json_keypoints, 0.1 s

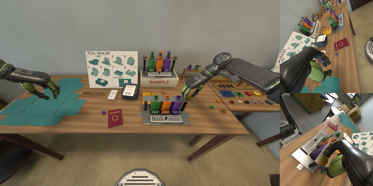R 494 -287 146, 0 1 -100, -18 98 1, 35, tips 15 22 124, 24 72 126, 6 72 125, -10 40 66, -22 40 60. L 400 399 237, 0 0 -100, -47 88 0, 14, tips 15 -32 124, 23 -61 126, 7 -61 125, -10 -40 66, -21 -39 59. Base. Head 0 43. Camera 106 1 531, 73 0 -68, 0 -100 0
{"right": {"points": [493.5, -288.3, 265.8, 498.7, -314.6, 145.6, 488.7, -260.1, 146.0], "thumb": [15.0, 21.6, 124.4], "index": [23.8, 72.2, 125.8], "middle": [6.3, 71.8, 125.3], "ring": [-9.6, 40.0, 66.0], "little": [-21.6, 39.5, 59.5]}, "left": {"points": [399.9, 399.3, 356.8, 392.2, 413.7, 236.7, 408.1, 383.9, 236.8], "thumb": [14.8, -32.2, 124.2], "index": [23.5, -61.4, 125.6], "middle": [6.5, -60.8, 125.1], "ring": [-9.7, -40.0, 65.9], "little": [-21.3, -38.7, 59.3]}, "base": [0.0, 0.0, 0.000], "head": [0.000, 0.749]}

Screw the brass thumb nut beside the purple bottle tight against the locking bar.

{"right": {"points": [492.3, -288.2, 265.9, 498.4, -315.0, 145.8, 487.1, -260.4, 146.0], "thumb": [15.1, 21.6, 124.4], "index": [24.0, 72.9, 125.8], "middle": [6.2, 72.3, 125.6], "ring": [-9.7, 40.0, 65.6], "little": [-21.7, 39.7, 59.1]}, "left": {"points": [398.8, 399.3, 357.3, 391.0, 413.9, 237.2, 407.0, 384.0, 237.3], "thumb": [14.8, -32.4, 124.1], "index": [23.3, -62.0, 125.3], "middle": [6.5, -61.3, 124.4], "ring": [-9.7, -40.0, 66.0], "little": [-21.0, -38.6, 59.2]}, "base": [0.1, 0.0, 0.000], "head": [0.002, 0.749]}
